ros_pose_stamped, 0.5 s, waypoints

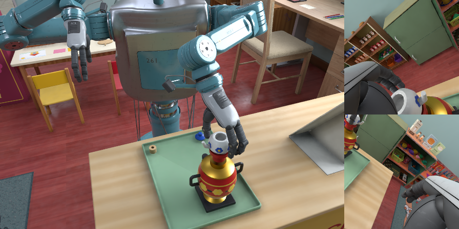R 406 -242 310, 0 0 -100, 100 0 0, 96, tips 15 -12 123, 21 106 124, 4 106 125. L 695 110 227, 0 0 -100, -83 -56 0, 69, tips 15 -5 124, 22 -88 126, 4 -89 126. Base. Camera 1152 -32 682, -79 5 -61, 9 100 -3
right_pose: {position: {x: 0.4059, y: -0.2417, z: 0.3096}, orientation: {x: 0.707, y: 0.707, z: 0.000, w: 0.000}}
right_gripper: {position: 0.0960}
right_thumb: {thumb_x: 0.0150, thumb_y: -0.0120, thumb_z: 0.1231}
right_index: {index_x: 0.0212, index_y: 0.1056, index_z: 0.1243}
right_middle: {middle_x: 0.0040, middle_y: 0.1063, middle_z: 0.1253}
left_pose: {position: {x: 0.6954, y: 0.1104, z: 0.2266}, orientation: {x: -0.882, y: 0.471, z: 0.000, w: 0.000}}
left_gripper: {position: 0.0689}
left_thumb: {thumb_x: 0.0149, thumb_y: -0.0046, thumb_z: 0.1245}
left_index: {index_x: 0.0215, index_y: -0.0884, index_z: 0.1256}
left_middle: {middle_x: 0.0036, middle_y: -0.0885, middle_z: 0.1257}
base: {forward: 0.0000, left: 0.0000, turn_left: 0.000}

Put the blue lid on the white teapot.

right_pose: {position: {x: 0.4060, y: -0.2417, z: 0.3096}, orientation: {x: 0.707, y: 0.707, z: 0.000, w: 0.000}}
left_pose: {position: {x: 0.6955, y: 0.1107, z: 0.2400}, orientation: {x: -0.882, y: 0.471, z: 0.000, w: 0.000}}
left_gripper: {position: 0.0694}
left_thumb: {thumb_x: 0.0150, thumb_y: -0.0041, thumb_z: 0.1244}
left_index: {index_x: 0.0215, index_y: -0.0889, index_z: 0.1256}
left_middle: {middle_x: 0.0036, middle_y: -0.0890, middle_z: 0.1257}
base: {forward: 0.0000, left: 0.0001, turn_left: 0.000}
